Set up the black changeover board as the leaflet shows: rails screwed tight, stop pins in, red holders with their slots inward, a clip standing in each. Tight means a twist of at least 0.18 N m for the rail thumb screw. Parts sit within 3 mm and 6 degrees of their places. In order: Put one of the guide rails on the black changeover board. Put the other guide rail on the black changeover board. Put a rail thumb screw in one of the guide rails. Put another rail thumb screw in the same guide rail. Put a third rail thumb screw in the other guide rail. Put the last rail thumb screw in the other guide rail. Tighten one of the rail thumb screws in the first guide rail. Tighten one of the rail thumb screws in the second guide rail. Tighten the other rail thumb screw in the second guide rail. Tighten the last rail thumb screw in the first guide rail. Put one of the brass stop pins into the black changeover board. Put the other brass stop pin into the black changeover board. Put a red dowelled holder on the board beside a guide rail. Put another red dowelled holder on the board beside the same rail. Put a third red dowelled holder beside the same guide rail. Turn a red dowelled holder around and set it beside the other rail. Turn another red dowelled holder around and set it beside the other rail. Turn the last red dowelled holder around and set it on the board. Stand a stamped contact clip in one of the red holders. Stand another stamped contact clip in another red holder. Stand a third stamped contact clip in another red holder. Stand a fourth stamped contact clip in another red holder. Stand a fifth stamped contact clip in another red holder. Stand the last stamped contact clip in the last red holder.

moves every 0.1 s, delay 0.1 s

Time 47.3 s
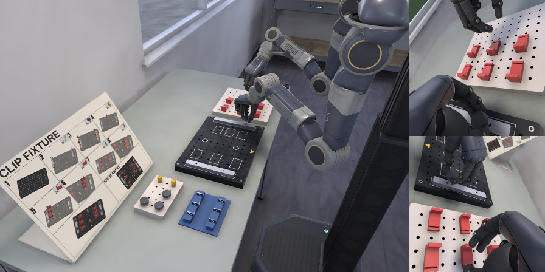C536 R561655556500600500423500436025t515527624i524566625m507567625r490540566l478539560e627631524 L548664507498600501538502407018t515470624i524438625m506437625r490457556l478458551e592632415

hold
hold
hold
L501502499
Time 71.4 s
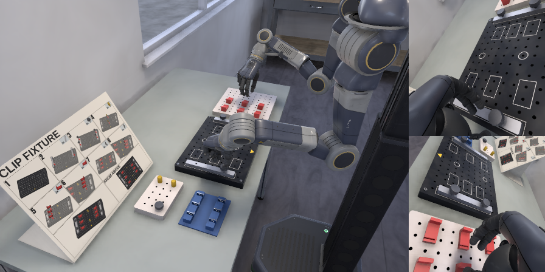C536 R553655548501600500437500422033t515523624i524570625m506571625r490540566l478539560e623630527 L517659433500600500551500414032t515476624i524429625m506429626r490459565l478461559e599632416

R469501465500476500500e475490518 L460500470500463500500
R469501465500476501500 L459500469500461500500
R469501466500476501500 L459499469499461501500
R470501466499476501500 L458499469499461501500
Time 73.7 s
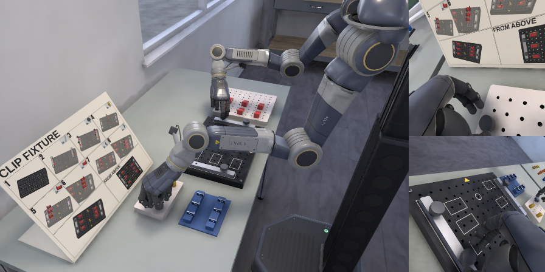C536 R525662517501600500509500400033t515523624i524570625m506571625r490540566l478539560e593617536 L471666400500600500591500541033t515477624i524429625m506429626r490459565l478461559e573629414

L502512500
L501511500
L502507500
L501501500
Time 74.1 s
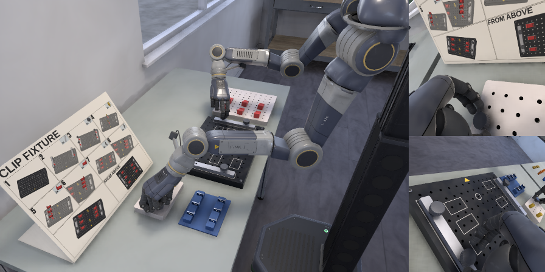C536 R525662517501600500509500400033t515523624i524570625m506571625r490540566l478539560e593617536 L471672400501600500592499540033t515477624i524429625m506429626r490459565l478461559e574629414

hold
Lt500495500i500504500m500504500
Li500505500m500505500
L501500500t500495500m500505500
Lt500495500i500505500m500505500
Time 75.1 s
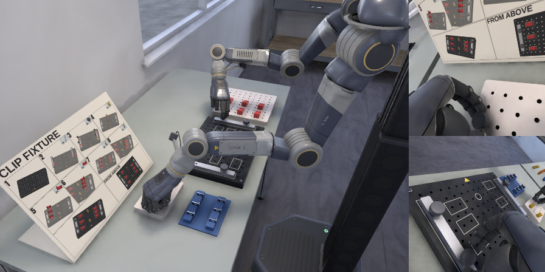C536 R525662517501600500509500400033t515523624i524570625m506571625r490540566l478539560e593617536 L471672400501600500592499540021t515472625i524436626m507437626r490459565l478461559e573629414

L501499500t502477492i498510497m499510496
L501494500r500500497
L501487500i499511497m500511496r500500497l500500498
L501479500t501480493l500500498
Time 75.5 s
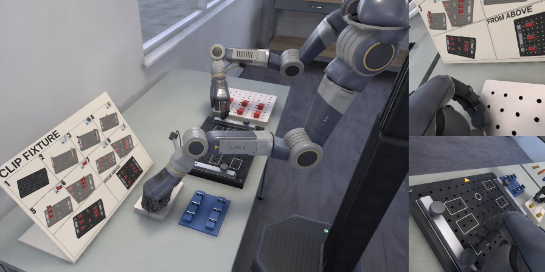C536 R525662517501600500509500400033t515523624i524570625m506571625r490540566l478539560e593617536 L472671400501600500592499540018t516469624i524436625m506437625r490459562l479460556e573629414

L501472501500499501500r500500497l500499498
L504466507500496501500
L509464515500492500500r500499497l500499498
L517476528500485500500
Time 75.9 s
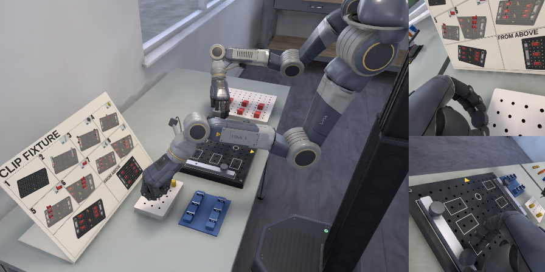C536 R525662517501600500509500400033t515523624i524570625m506571625r490540566l478539560e593617536 L473656403500600500589500546018t515469624i525437625m506437625r490459559l478459554e572628415

L523491539500478500500
L526498544499475500500t502480493r500499498l500499498
L526499545499475500500
L526500545500475500500
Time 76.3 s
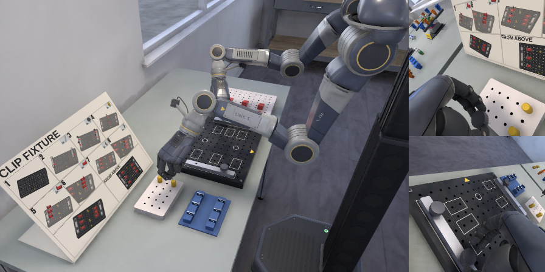C536 R525662517501600500509500400033t515523624i524570625m506571625r490540566l478539560e593617536 L483654421499600499567501574018t515469624i525437625m506437625r490458556l478458551e574629420

L526500544500474499500
L525500543500475499500
L524501541500477500500
L519509533500481500500
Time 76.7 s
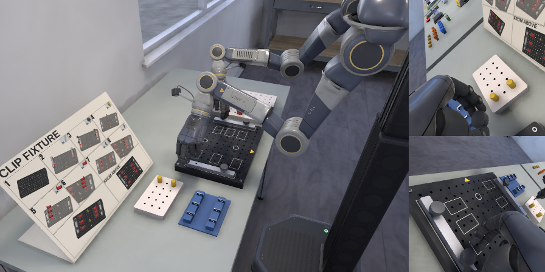C536 R525662517501600500509500400033t515523624i524570625m506571625r490540566l478539560e593617536 L494654440499600499536501593018t515469624i525437625m506437625r490458556l478458551e570626428

L514517523500487499500
L508519511500493499500
L503515503
L501508500
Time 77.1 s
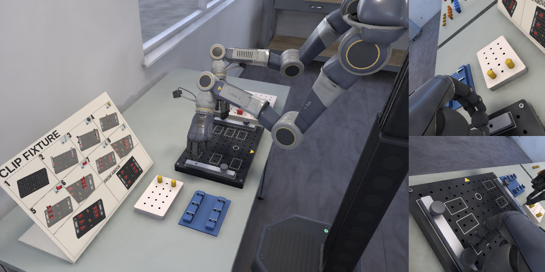C536 R525662517501600500509500400033t515523624i524570625m506571625r490540566l478539560e593617536 L497661446499600499524502597018t515469624i525437625m506437625r490458556l478458551e569625432

hold
hold
hold
L502499500499500500500
L503499499499500501500
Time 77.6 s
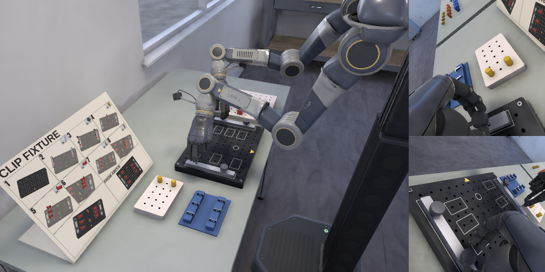C536 R525662517501600500509500400033t515523624i524570625m506571625r490540566l478539560e593617536 L498662446500600498524502597018t515469624i525437625m506437625r490458556l478458551e570626432

L504500499499500502500
L504500500498500501500
L502501500
L501503499
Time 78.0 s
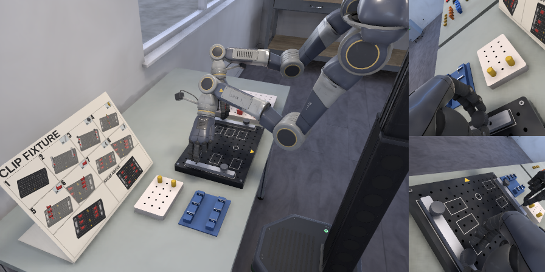C536 R525662517501600500509500400033t515523624i524570625m506571625r490540566l478539560e593617536 L499662446498600496524504597018t515469624i525437625m506437625r490458556l478458551e570626432

L501504499i497511496r499499500
L501504499
hold
hold
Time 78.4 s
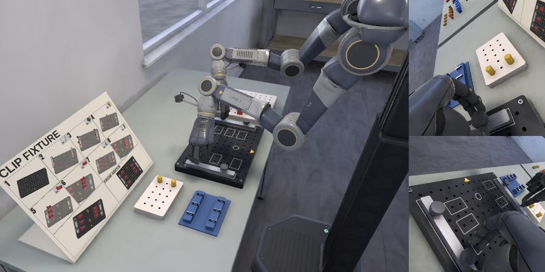C536 R525662517501600500509500400033t515523624i524570625m506571625r490540566l478539560e593617536 L499664446498600496524504597018t515470624i523437625m506437625r490457556l478458551e571626431

L501499500
hold
L501500500
R501503498 L501502499501500500500
R502506497 L501504498502500499500
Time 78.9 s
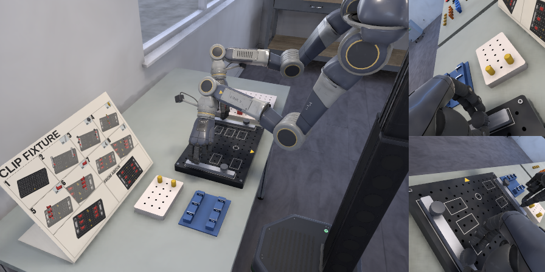C536 R525662517501600500509500400033t515523624i524570625m506571625r490540566l478539560e593617536 L498664446498600496524504597018t515470624i523437625m506437625r490457556l478458551e571626431

R502508498 L501505498503500499500
R501508499 L501505499502500499500
R501505500 L501503499
hold
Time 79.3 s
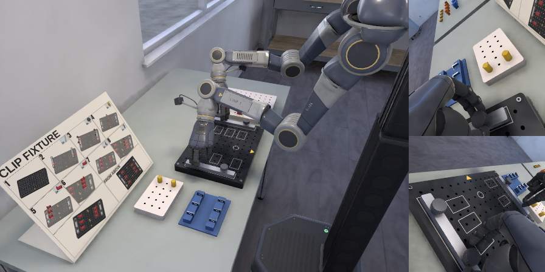C536 R525666516501600500509500400033t515523624i524570625m506571625r490540566l478539560e594617536 L498667446500600499524501597018t516470624i523437625m506438625r490457556l478458551e571626431

hold
Rt500504500i500497500m500497500 L501500499
Rt500505500i500496500m500496500
Ri500496500m500496500
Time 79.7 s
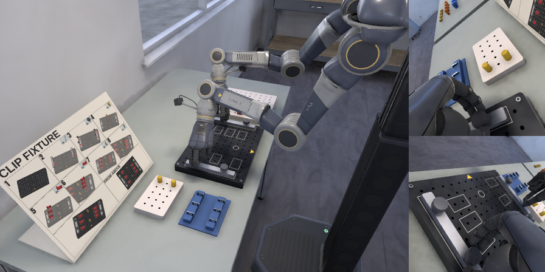C536 R525666516501600500509500400030t515525624i524569625m506569625r490540566l478539560e594617536 L498667446500600499524501597018t516470624i523437625m506438625r490457556l478458551e571626431

R501500499t500504500i500496500m500496500
Rt500503500i500496500m500496500
Rt500499500i500499500m500499500 L501500499501500500500
Rt500507498i499498499m500498499r500500499l501501499
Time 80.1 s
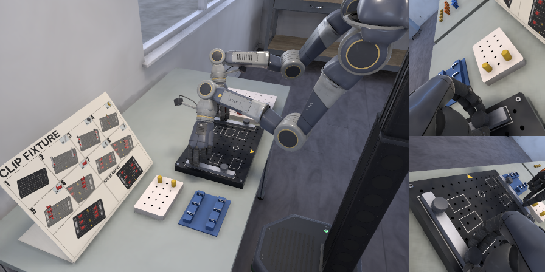C536 R525666516501600500509500400022t515528624i524565625m506565625r490540566l478539560e594617536 L498667446500600499524501597018t516470624i523437625m506438625r490457556l478458551e571626431

Rt501515496i499494498m500495498r500500497l501500497
Rt502521493i499491497m500492496
Rt502519494m500493497r500500497l501500497
Rt502519494i499490497m500492497r500500497l501500497
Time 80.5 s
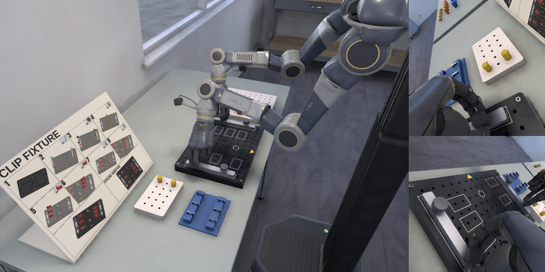C536 R525667516501600500509500400018t515530624i524564625m506563624r490540563l479539557e594617536 L498667446500600500524500597018t516470624i523437625m506438625r490457556l478458551e571626431

hold
Rr500500497l500500498
R501499499500503500500t501513497i498494499m500496499r500501497l500500498 L501500499500503500500t501481494i499510497m500508496
R501499499500516500500l500500498 L501500499500516500500t500483495i499509497m500507497
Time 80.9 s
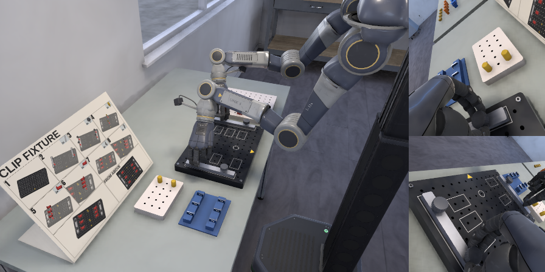C536 R525666516501600500508500400018t515530624i524563625m506563624r490540560l479539554e594617536 L498667446500600500524500597018t516470624i523437625m506438625r490457556l478458551e571626431

R501499499500531500500t502516495i498493498m500494498r500501498l500501498 L501500499500531500500t500485496i499508498
R501499499500543500500r500501498 L501500499500544500500t500486496i499507498m500506498
R501500499501551500500t503518494i499492497 L501500499500551500500t500487496
R501500499501553500500m500493497r499501499l500501499 L501500500501553500500t499487497m500505498
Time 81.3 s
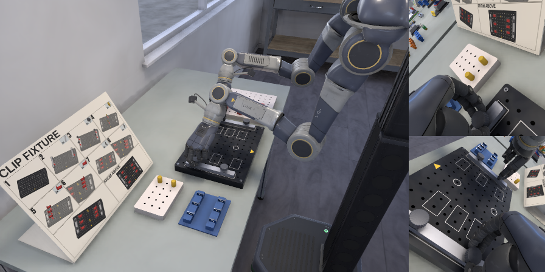C536 R525666516501600500458500409018t515530624i523563625m506563625r490541557l479540552e604624532 L498667446501600500570500572018t516471624i524437625m506438625r490457556l478458551e580630424

R500499499500552501500r499501499 L501500500501553501500t499488497i498506498
R500499499501549501500t503518494l500501499 L501500500500549501500t499489497
R500499499501546500500t503519494r500502499 L502500500500546501500
R500499499500544500500i498492498m499492497l500501500e517503482 L501500500501544501500t500490497
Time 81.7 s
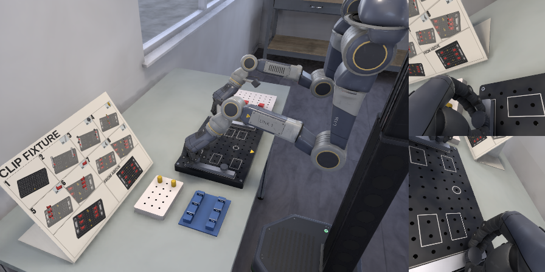C536 R525666516501600500406501465018t514530624i524563625m507563624r490542556l478541551e622631521 L498667446501600499600499504019t515470624i524436625m506437625r490457556l478458551e594632416

R500499499501543501500 L501500500500544500500t500490497
R500499499501543501500e502501487 L501500500500544500500t500488497i499507498
R500500500501546500500e493500486 L501500500501546500500t501487496i499508497m500507497
R500500500501548500500 L501500500501548500500t501486496m500508497
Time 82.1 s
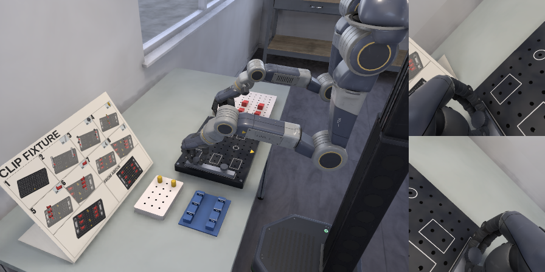C536 R525666516501600499408501539018t514530624i523564625m506563624r490543556l478542551e626632514 L498667446500600499575499434019t515470624i524436625m506437625r490457556l478458551e590632417

R500500500501551500500 L501500500500551500500i499508498
R500500500501553500500 L502499500500553500500t501484495i499509498
R500500500501554499500t504518494m500493497e456487478 L502499500500554500500t501483495m499509497
R500499501501555499500 L502500500500554500500t502484495m499508497
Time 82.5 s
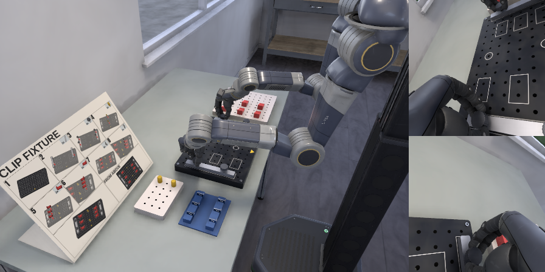C536 R525667516500600499463501593018t514530624i523563625m506563624r490543556l478542551e612629507 L498667446500600499504499400018t514470624i524437625m506437625r490457556l478458551e571628416

R501499500501550499500 L501500500500550500500t502485496i498508498
R501499500500542500500t504516495i500493498m500494498 L501499500500542500500t502487497i498506498m500506498
R501499500500527500500t501507498i500497499m500497499 L502499500500526500500t500494499i499503499m500503499
R501499500500511499500t500499500i499500500m500501500 L502499500500510500500t499500500i501500500m500499500
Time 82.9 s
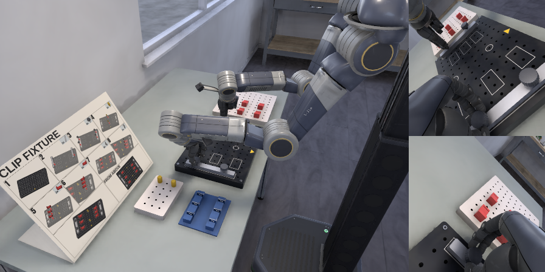C536 R525666516500600500523500597018t514530624i524563625m506563625r490543556l478542551e597621500 L498667446500600500446500416019t515471625i523437625m506437625r490457556l478458551e555620415

R501499500500502499500t500498500i499502500m500502500 Lt499502500i501499500m500498500
Rt500497500i499503500m500503500 Lt500503500i500497500m500497500
Ri500503500 Lt500504500i500496500m500496500
Rt500498500
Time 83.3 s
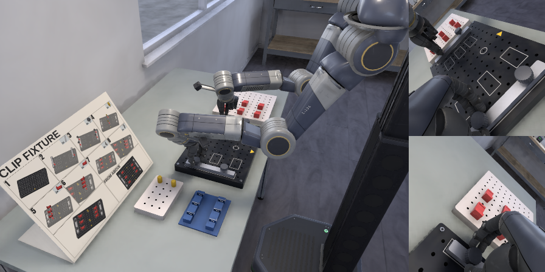C536 R525666516500600500525500597025t514527624i523566625m506566625r490543556l478542551e596621500 L498667446500600500445500417025t514474625i524434625m506434625r490457556l478458551e555620415

Rt501498500m500501500r500499502l500499501 Lt500501500r500501502l500501501
R501500501500496500500i501501500m500502500r500498505l501498505 L501499501500496500500r500502504l500502504
R502500502500482500500r500499504l500499503 L500499502500482500500t501500500m501499500r500501503l501503504
R503499502500467500500r500498506l501499505 L500499502500467500500r500501506l501501505
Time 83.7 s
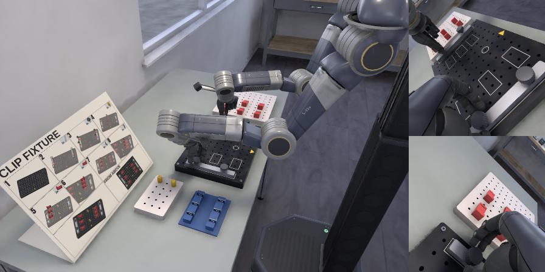C536 R524667516501600500519500598028t515525624i523568625m506568625r490542559l478540554e596621500 L498667446500600500450500413028t514475625i524432625m506432625r490459559l478460553e555620415

R503499501499456500500i500501500r500499505l501499504 L501499501500456500500i499499500
R502499501499449501500 L502499500500449501500r500501505l501500503
R501500500500446501500r500500502l500499502 L501499500499446501500
R501500500500447500500r500500502 L501499500500446500500l500500502
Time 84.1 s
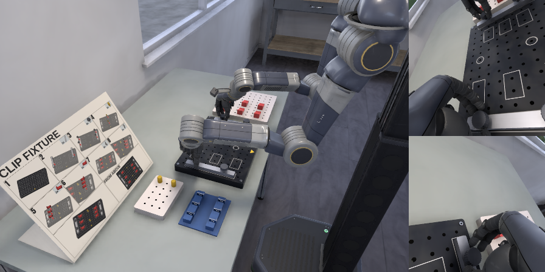C536 R525666516501600500451501587029t515525624i524569625m506568625r490541565l479539558e612629508 L498667446500600500518500402029t515475625i523431625m507431625r490460564l479461558e571628416

R500499501500449500500l500500501 L501500500500449500500r500500501
R500499501499450501500 L500500500500451501500l500500501
R500500501499453501500e513502512 L500499500500453501500
R500499500499456501500 L501499501500456500500
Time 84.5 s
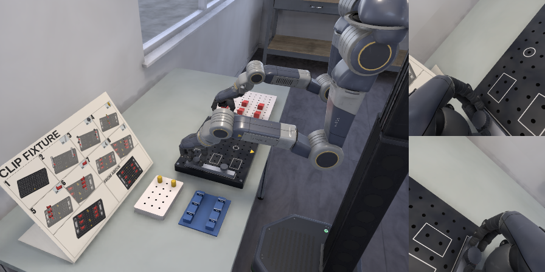C536 R525666516501600500404501528029t515525624i524569625m506568625r490541566l478539559e626632513 L498667446500600500582500443029t515475625i523431625m507431625r490460566l478461559e590632417

R500500500499457501500e494499515 L501500501499457500500
R500500500499457501500 L501500501499457501500
R501500502500456500500e479496520 L501500501499456501500
R500500500500453500500 L501500500500454500500
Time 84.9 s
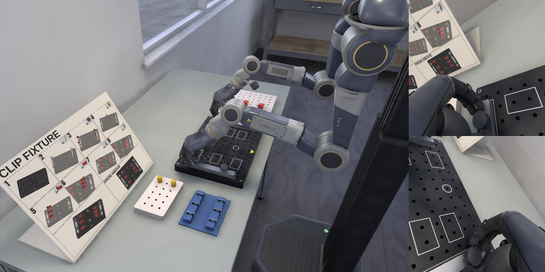C536 R525666516500600500407500463029t515525624i524569625m506568625r490541566l478539559e624631519 L498667446500600500600500505029t515475625i523431625m507431625r490460566l478461559e595632416

R501500501499450500500 L501499500500450500500
R501499500499448499500 L501499501499448499500
R501499500500447499500t500501500i500498500m501499500 L501499501499447499500t500496500i500503500m500503500
R501499501500452500500t500504500i500496500m501496500 L501499500499451500500t500494500i500505500m500505500
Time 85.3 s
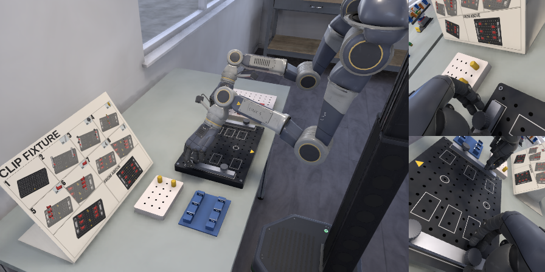C536 R525667516500600501469501405029t515525624i524569625m506568625r490541566l478539559e604624532 L498667446500600500561500580028t515475625i523432625m507432625r490460566l478461559e580630424

R501499501499459500500i500496500 L502499500499459499500i500505500m500505500
R502498499499474499500i500495500m500496500 L503499500500474499500t501497499i500501500m500501500
R501498499t500503500m500497500 L502499500500490499500t502492498i500502499m500501499r500500499l501500499
R501499499500499500500t500501500i500499500m499500500 L502499499t502487496i499505498m499505497r500500497l501500497
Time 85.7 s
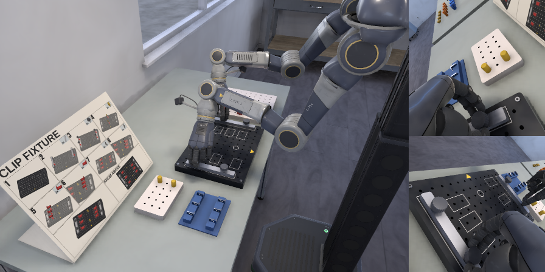C536 R525666516501600500509500400021t515528624i524564626m507564625r490541566l478539559e594617536 L498667446499600500524500597022t514472624i523435625m507435625r490460566l479461559e572627431

Rt501510498i499496499m499497499r500500498l500500499 Lt502481494i499508497m499508497
R501499500500501500500t502518494i499493497m499494497r500500497l501500497 L501499499500501500500t502480493i499509497r500500497l501500497
R501499500501513500500t502520494i499491497m500492497 L501499499500513500500t502480493i499510497m500507498r500500497l501499498
R501499499501529500500t502520494i499489497m500491497r500500497l501501497 L500499498500529500500l501499498
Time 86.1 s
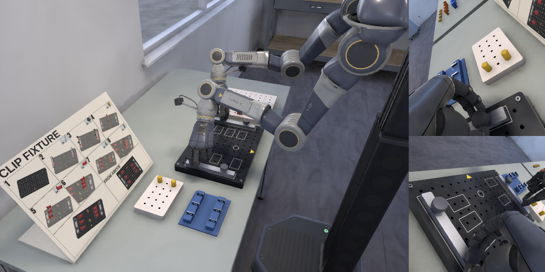C536 R525666516501600500506500400018t515530624i524564625m506563624r490541564l479539558e594617536 L498667446500600500527500596018t515470624i524436625m506437624r490460562l479461556e572627431

R502499499500542500500r500500497l501501497 L500499498500542500500r500500497l500500498
R501499499500550500500i498489497 L500499499500550500500t501480493l500500498
R501500499501552500500t503518494i498491497m500492497r500500497l500500498 L500499499501553500500r500499497l500500498
R501500499501552500500t504515495i498492497m500494497l500500498 L500499499501552500500
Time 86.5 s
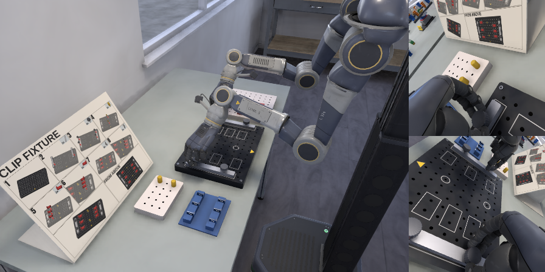C536 R525666516501600500443500418017t513530624i524563625m506562625r490541561l479540554e608626530 L499667446501600500581500559018t515470624i524436625m506437624r490460559l479460553e584631422

R501500500501549500500t504513496i498493498m500495498r500501497l500500498 L499499499500549501500
R500499500501546501500r500501497l500501498 L499499500500546501500t501481494r500499498l500499499
R500499499501544501500t504514496m500494498e519503482 L500499500501544501500
R500500499500543500500t503515496r500501498e512502483 L500499500501544500500
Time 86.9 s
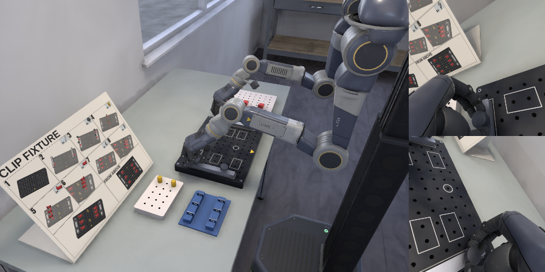C536 R525666516501600500403501477018t515530624i524564625m506563624r490541557l479540552e624631520 L498667446501600499600499490018t515470624i524436625m506437624r490459557l479460552e595632416

R500500500501543500500l500501499 L499499500501544500500r500499499l500499499
R501499500501545500500r499501499e495500488 L499499501500545501500
R501500500501548500500t503515496r499501499 L500499501500548501500t501482495i498509498m500505498r499498499
R500500499501551500500 L500499501500551500500
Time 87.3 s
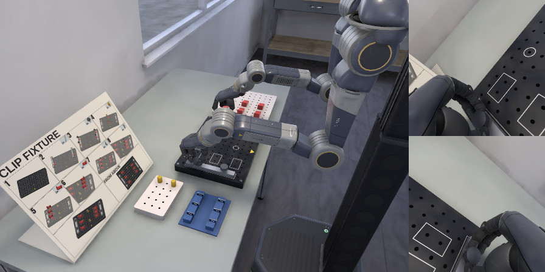C536 R525666516501600499410501543018t515530624i524564626m506562625r490542556l478542551e626632514 L498667446500600499571499430018t515470624i524437625m506438624r490458556l478458551e591632417

R500500500501553500500t502513496m500495498e465493484 L500499501500553499500
R500500500501554499500i499493498m500496499 L500499501500554499500t500483494i499508497m500504498e448485492
R500500500501554499500t502513496i499494498 L501499502500554500500t500485496i499507498m500503499
R501499500501551499500 L501499501500551500500t500486496i499506498
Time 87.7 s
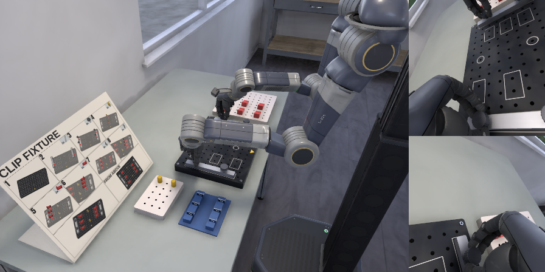C536 R525666516500600500469500595018t514529624i524563625m506562625r490543556l478542551e613629508 L498667446500600499498499400018t515470624i524436625m506437624r490457556l478458551e571628415

R501499501500544499500 L501498502500545499500t500487496
R501499501500530500500t502506499i499497499m500498499 L501498502500531499500t500493498i500503499m500502499
R501499501500513500500t500499500i500499500m500499500 Lt499500500i500501500m500501500
R501499501500494499500t500498500i500501500m500501500 L502498501499494500500t499502500i500499500m500499500
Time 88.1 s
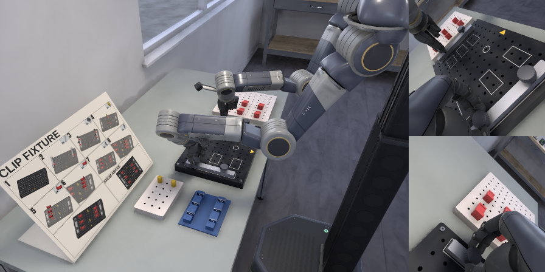C536 R525666516500600501524500597019t514529624i524564625m506563625r490543556l478542551e597622501 L498667446500600501446500416019t515470624i524435625m506437625r489457556l478458551e555620414

R501499501499476499500t500497500i500503500m500503500 L502499501499476500500t499503500i500498500m500497500
R501500501499462500500t500497500i500504500m500504500 L502499500499462500500t500503500i500496500m500496500
R501500501500452500500 L502500500500453500500
R502500501500447500500i500502500m500503500r500500501 L502500500500448500500t500502500i500499500r500501501l500500501
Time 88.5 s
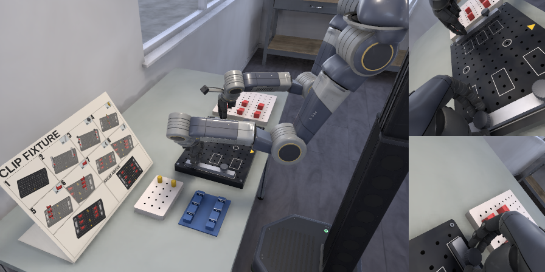C536 R525667516501600500482500598026t514525624i524567625m506566625r490543556l478542551e604626504 L498667446500600500485500401026t515474625i524433625m506434625r489457556l478458551e563624414

R502500500499447501500t501500500i500501500r500499502l500499501 L502499500500446500500t500501500m500499500r500502504l500501504
R501499500499448501500t501500500i500501500r500498506l501498505 L501499500500447500500i499500500m500499500r500501503l500501503
R500499501500449501500t501500500r500499504l500499504 L501500500499449500500i500499500r500502506l501502505
R500500501500451501500l501499506e518502511 L501501500499452500500m500499501r500501504l500500503
